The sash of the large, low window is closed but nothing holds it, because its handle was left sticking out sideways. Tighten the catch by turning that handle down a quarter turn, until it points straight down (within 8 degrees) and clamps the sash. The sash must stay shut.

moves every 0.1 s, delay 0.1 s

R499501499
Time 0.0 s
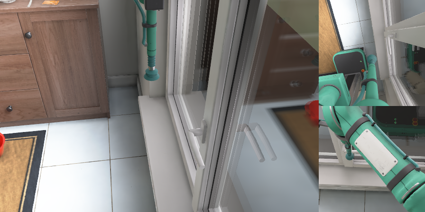C540 R496594384500600500599500515040e428517311

R499504499501500497500
R501509498501500492500
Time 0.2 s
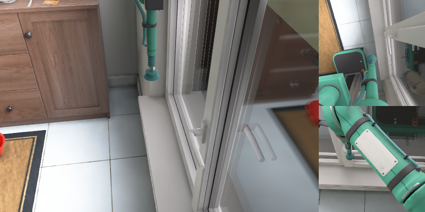C540 R496595384501600501599499515040e428516310

R503514497502500487500
R505519496503500483500
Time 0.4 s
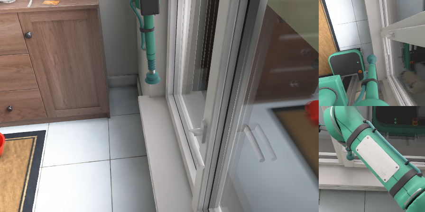C540 R497598383511599502598489515040e424515307

R506522495503500482500
R507524495503500481500
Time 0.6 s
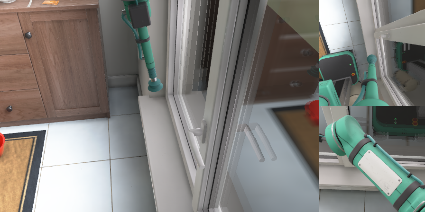C540 R498601382521598503597479515040e421514305

R508526495503500481500
R508525495503500481500
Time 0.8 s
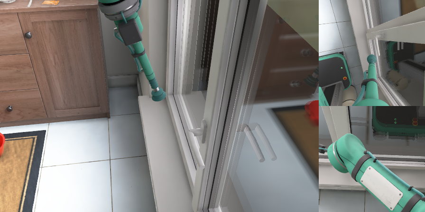C540 R501608381538592506591462514040e415514299

R509525495503500481500
R508524495503500481500
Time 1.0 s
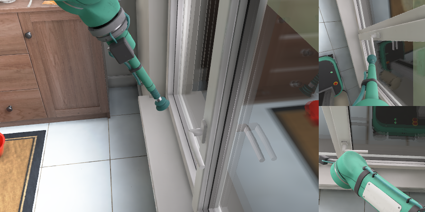C540 R503614380551586508585449513040e413514297

R508523496503501483500
R508521497503501484500
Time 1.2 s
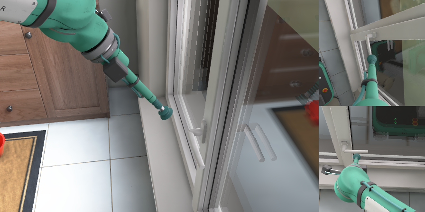C540 R505619379562578509577438512040e413515297

R509520497503500484500
R509519496503500485500
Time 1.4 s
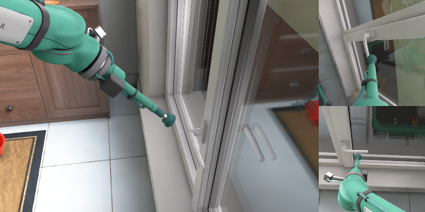C540 R508623378571570511569429511040e413517298

R510518497503500485500
R511517497502500485500
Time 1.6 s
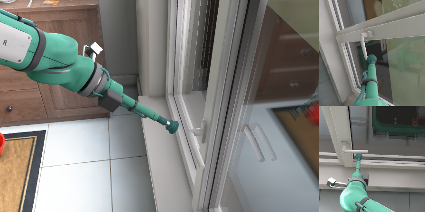C540 R509626378576564511563423510040e413518299

R512517498502500485500
R514517499503500484500
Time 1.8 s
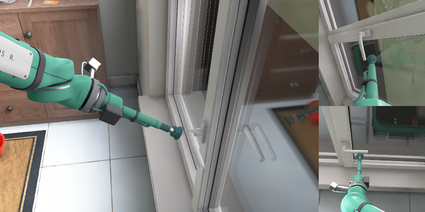C540 R513631377584553512552415508040e416523305

R516518499503500482500
R518517499503500481500
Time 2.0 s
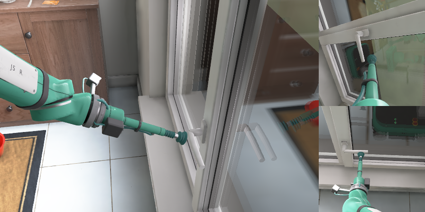C540 R516634377589544513544410507040e417526307

R521515500504499481500
R522513501504499481500
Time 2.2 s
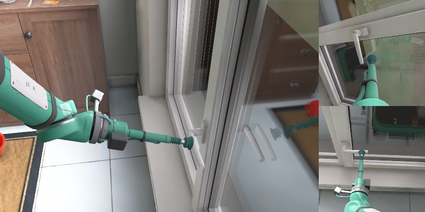C540 R520638376594531514531405505040e421532315

R521510501503499482500
R519507502502499483500
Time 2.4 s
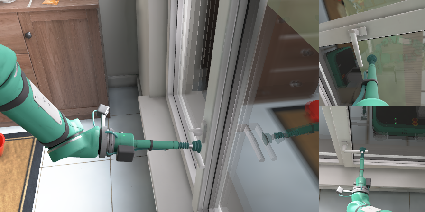C540 R525640377597518515518402502040e425540322

R516503502502500487500
R513502502502500491500
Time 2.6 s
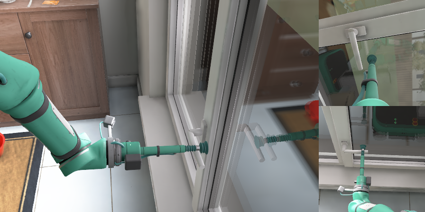C540 R530642377599506515506400501040e430548328

R509501501
R505501500
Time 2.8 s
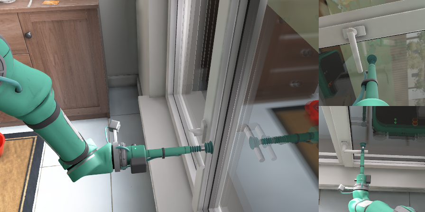C540 R533642377599501515501400500040e434554331

R502499500500500499500
R500500500e492516479
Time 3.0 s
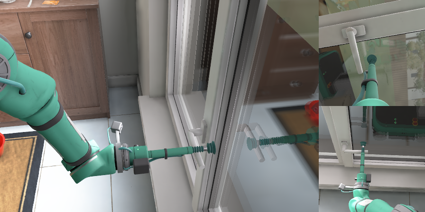C540 R534642378599500515500400500040e434554331

Re492515479
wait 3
R498501500
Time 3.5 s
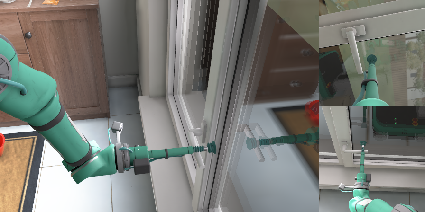C540 R534642378599500515500400500040e435554331

Re491515479
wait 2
R499507499
R499514498
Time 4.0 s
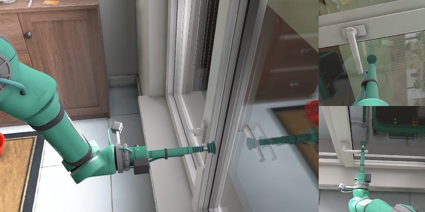C540 R534642378599500515500400500040e435555332

R499520498
R499524498
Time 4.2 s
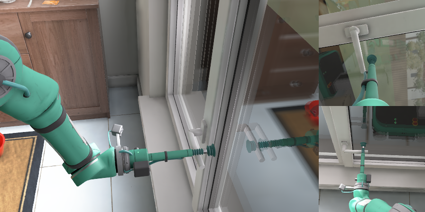C540 R534645377599500515500400500040e435556333

R499530500
R497542502
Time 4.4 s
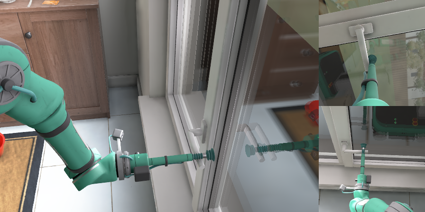C540 R534649377599499515499400498040e438561336

R496546507
R495545512
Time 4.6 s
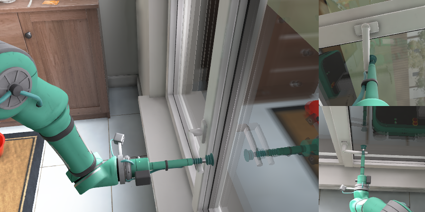C540 R534654377599500515501400498040e438564337

R493542518
R492539523
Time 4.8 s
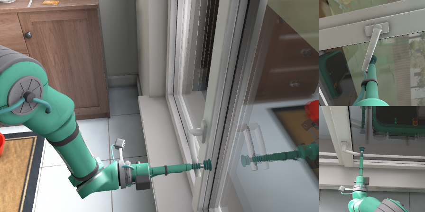C540 R534663381599501515501400498040e440573343

R492535526
R492531529
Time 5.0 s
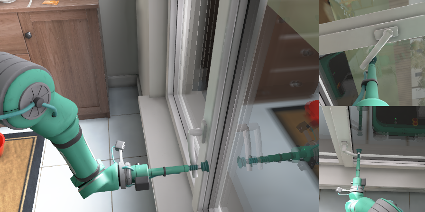C540 R533667384599501515501400498040e440576345

R492523530
R492516529
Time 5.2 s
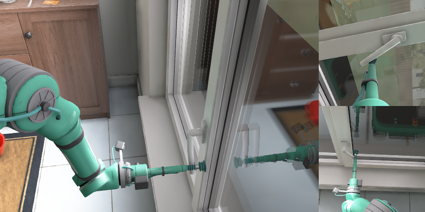C540 R532673389599501515502400499040e440581349

R493511527
R494509525
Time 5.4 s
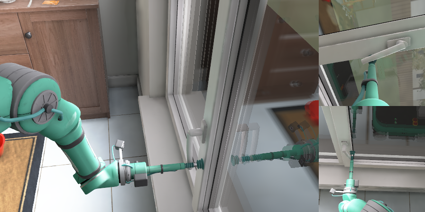C540 R531675394599501515502400499040e439585352

R494506522
R495504520
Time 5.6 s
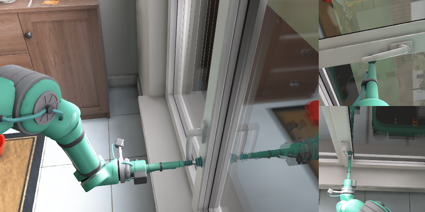C540 R531676396599501515502400499040e438585353

hold
hold
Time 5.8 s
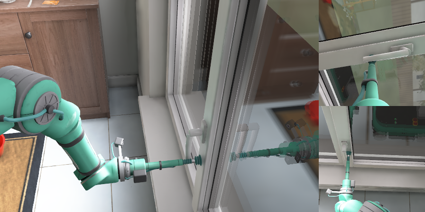C540 R531677397599501515501400499040e438586353

R497502506
R498502498
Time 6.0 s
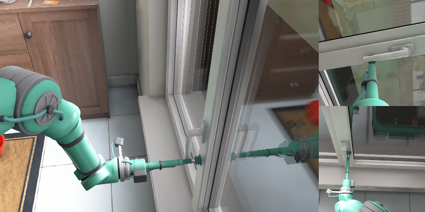C540 R531677397599501516501400499040e438586353

R497502491
R495501486
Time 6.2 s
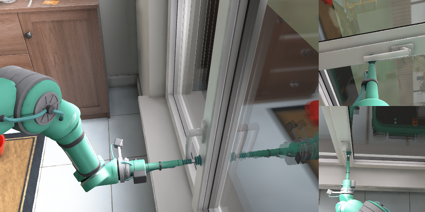C540 R530677397599501517501400500040e438586353

R487499486500501499500
R477499487
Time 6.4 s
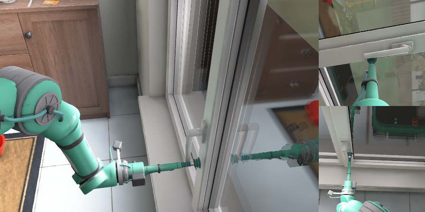C540 R529677394599500516500400500040e437586352

R465500487
R455501489
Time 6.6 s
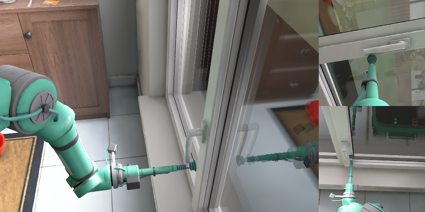C540 R523677391599500516500400500040e433584352

R451501492
R452501493
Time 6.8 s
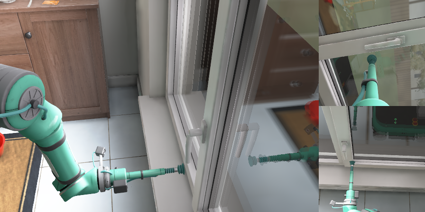C540 R513677389599500516500400500040e426583354

R459501493
R467500494
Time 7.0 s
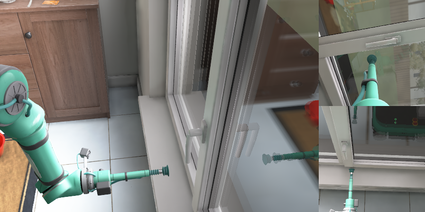C540 R505677387599500516500400500040e422583354

R478500496
R487501498
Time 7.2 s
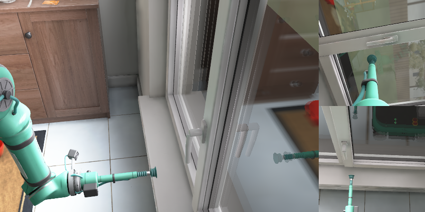C540 R496677386599500516500400500040e415583355

R494501499
hold
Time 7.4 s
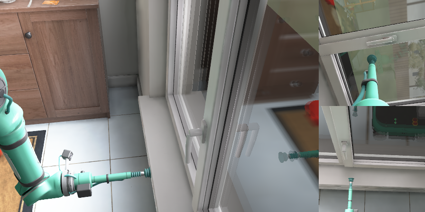C540 R494677386599500516500400500040e415583355

hold
hold
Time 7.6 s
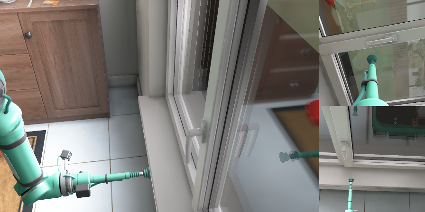C540 R494677386599500516500400500040e414583355

hold
hold
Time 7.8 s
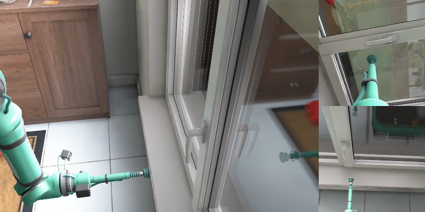C540 R494677386599500516500400500040e414583355

hold
hold
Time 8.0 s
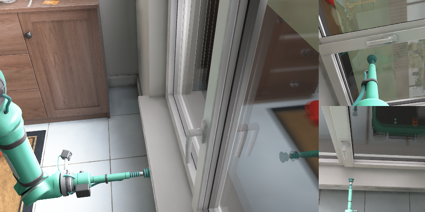C540 R494677386599500516500400500040e414583355

hold
hold
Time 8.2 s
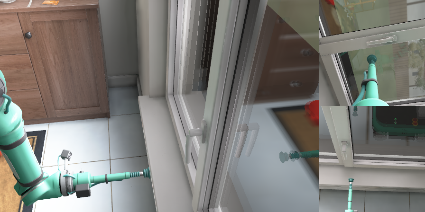C540 R494677386599500516500400500040e414583355

done
